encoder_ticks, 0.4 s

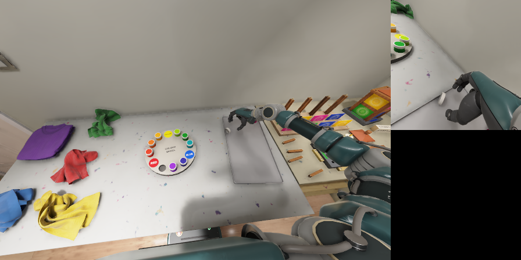R joints 48 65 -63 88 92 -35 -14, 577 -284 88, 4 19 -98, 89 44 12, 51, tips 15 14 125, 24 79 125, 6 80 125, -10 40 66, -21 39 59. Torso joints 740. Base. Camera 127 -13 654, 61 -6 -79, -11 -99 0
2593,2793,1329,3052,3097,1646,1887,51,15,14,125,24,79,125,6,80,125,-10,40,66,-21,39,59,740,0,0,2048

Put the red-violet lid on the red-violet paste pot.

2590,2757,1344,3023,3151,1628,1799,51,15,14,125,24,79,125,6,79,125,-10,40,66,-20,38,59,740,0,0,2048
